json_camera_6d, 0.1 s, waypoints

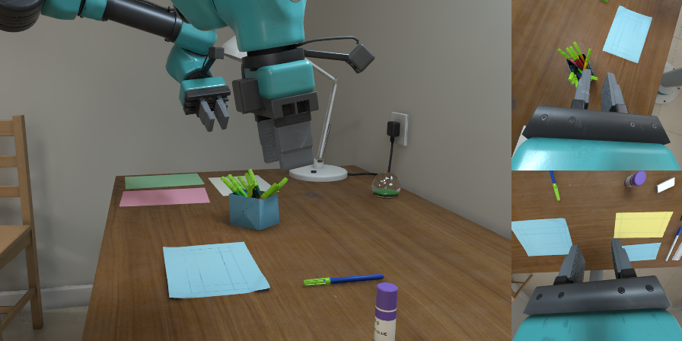R 36 -20 603, 16 96 24, 32 18 -93, 43. L -80 -103 1064, 39 76 -53, -90 18 -40, 21. Camera 327, 0 -98 -21
{"right": {"position": [0.036, -0.020, 0.603], "rotation": [0.935, -0.221, 0.278, 0.320, 0.182, -0.930], "gripper": 0.043}, "left": {"position": [-0.080, -0.103, 1.064], "rotation": [0.208, -0.628, -0.750, -0.899, 0.179, -0.400], "gripper": 0.021}}

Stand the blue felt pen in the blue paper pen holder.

{"right": {"position": [0.056, 0.053, 0.704], "rotation": [0.933, -0.304, 0.194, 0.257, 0.186, -0.948], "gripper": 0.032}, "left": {"position": [-0.154, -0.183, 1.122], "rotation": [0.203, -0.625, -0.754, -0.901, 0.182, -0.394], "gripper": 0.021}}
